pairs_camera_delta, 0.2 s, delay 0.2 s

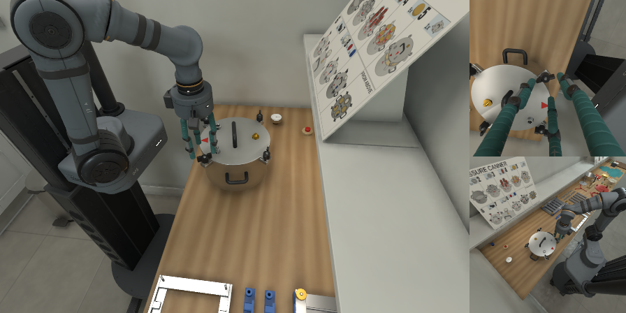R -99 -26 764, 3 70 72, -65 56 -52, 56. Base. Camera 712, -4 -70 -72

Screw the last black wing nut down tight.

position x=+6 y=+7 z=-5 rotation rx=-0.2 ry=+0.1 rz=-0.1 | base forward=+0 left=+0 turn_left=+0.0
